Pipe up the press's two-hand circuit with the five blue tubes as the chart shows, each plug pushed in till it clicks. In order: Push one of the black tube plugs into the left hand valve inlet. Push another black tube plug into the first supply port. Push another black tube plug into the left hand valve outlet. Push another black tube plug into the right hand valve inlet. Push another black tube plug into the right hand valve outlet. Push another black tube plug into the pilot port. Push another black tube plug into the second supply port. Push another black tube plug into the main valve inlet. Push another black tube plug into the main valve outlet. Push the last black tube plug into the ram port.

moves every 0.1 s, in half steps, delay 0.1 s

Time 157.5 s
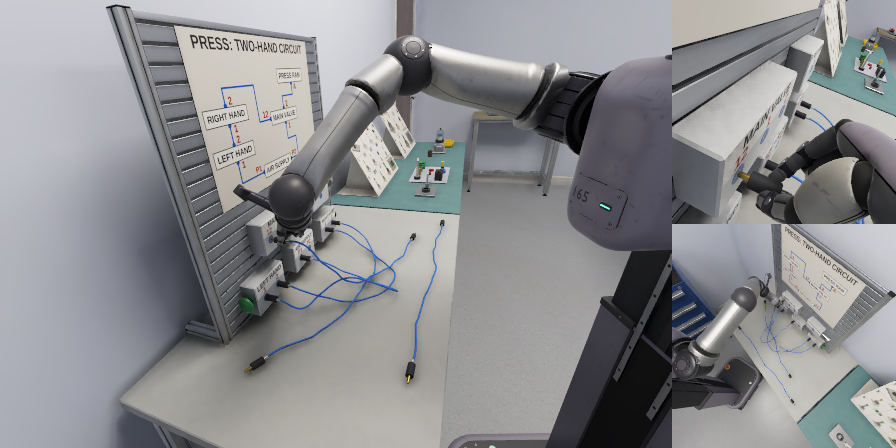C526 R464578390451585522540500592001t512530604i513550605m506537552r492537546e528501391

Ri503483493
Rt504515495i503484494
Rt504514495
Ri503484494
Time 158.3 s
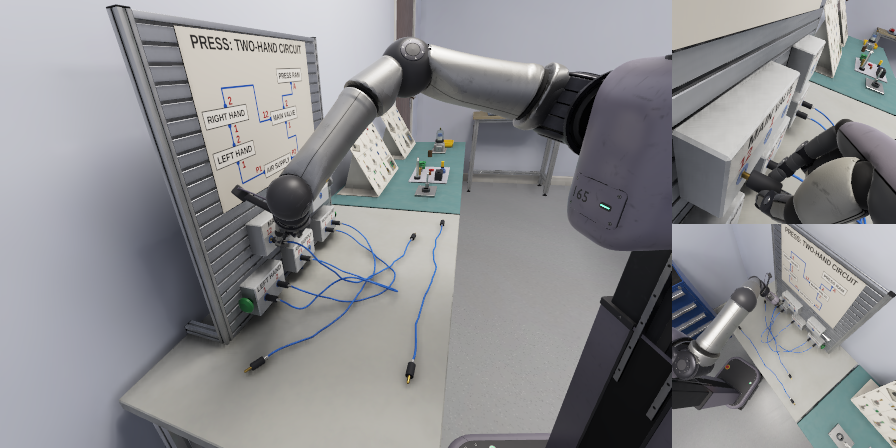C526 R463578390451585522540500592002t513530604i514550605m506537552r492537546e528502391

R499498498t500502499i499498499
R503498498t500499500i499501500
R509500496498498501500t500498500i500502500
R518500494
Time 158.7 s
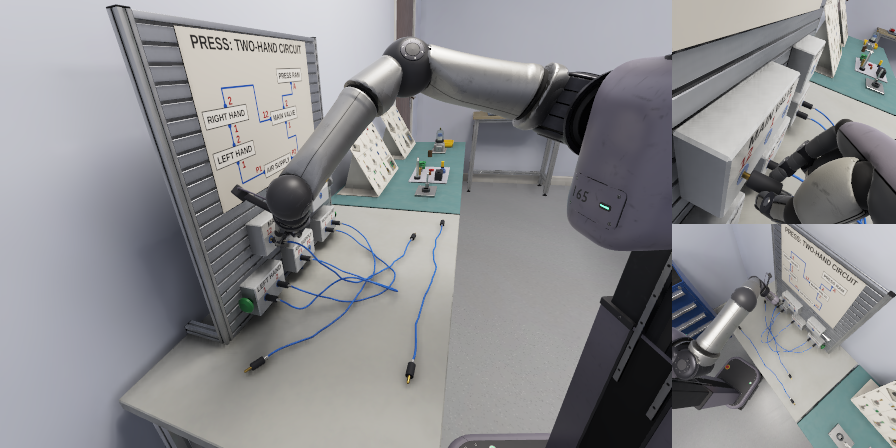C526 R463578390451585522540500592004t513528604i513552605m506537552r492537546e528502391

R527500493500494503500t500499500
R530498493502494503500
hold
Rt500499500m500499504r500499504
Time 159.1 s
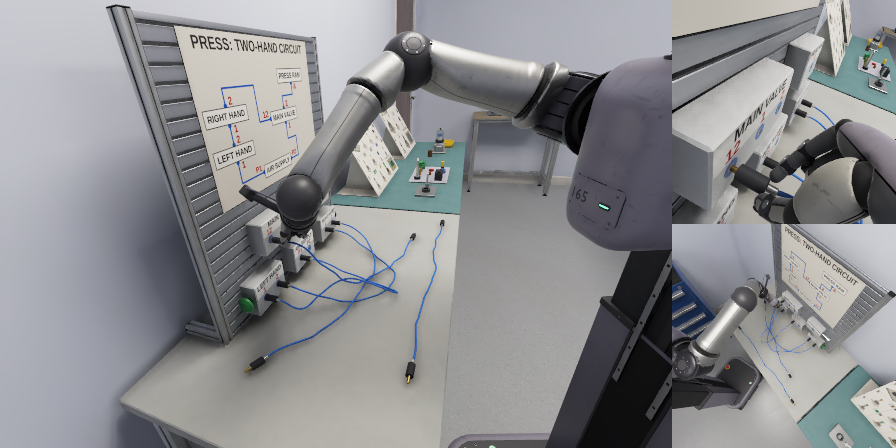C526 R466578389449584520538501593006t513527604i513553605m506537552r492537546e529499392

Rm500499505
Rt500498500m500499505r500497506
R503498498r500498506
Rt500500501m499500506
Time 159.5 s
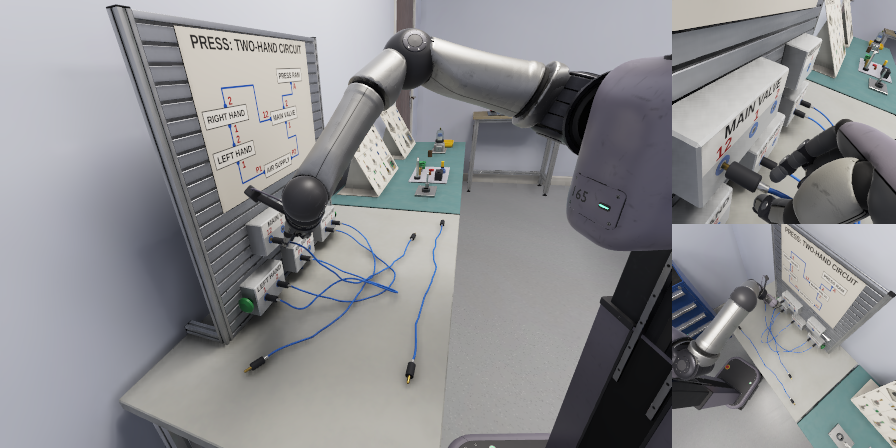C526 R467578389449584520537500593006t513526604i513553605m506536557r492535550e529499393

Rt500503500i500496500r500500503
Rt500504500
Rt500505500i500496500m500501501
Ri500496500
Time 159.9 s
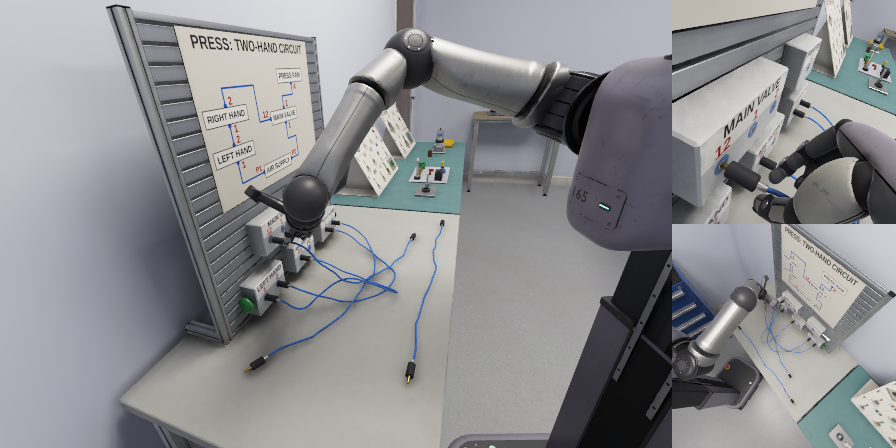C526 R468578389449584520537500593003t513527604i513551605m505536562r492534555e529499393

Rt500501500i500499500
Rt501504499i501495499m500500499r500500499
Rt500501500i500499500m501500500r499500500
Rt501506498i501494498m500500499r500500499
Rt501511496i502489496m500500497r500500498
Rt501515494i502486494
